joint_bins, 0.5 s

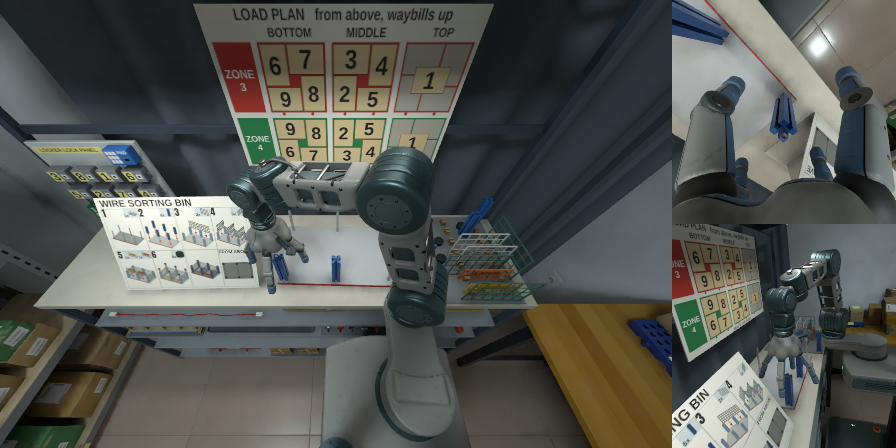R joints 2 -71 14 100 0 66 -23, 360 343 992, 0 0 -100, -4 100 0, 132, tips 0 -79 162, 95 0 157, 0 72 163, -96 0 157. Torso joints 581. Base. Camera 17 165 1549, 65 1 -76, 2 -100 0

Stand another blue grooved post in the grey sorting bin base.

132 128 120 130 128 134 125 231 128 131 126 118 128 128 128 125 126 138 128 128 128 128 128 128
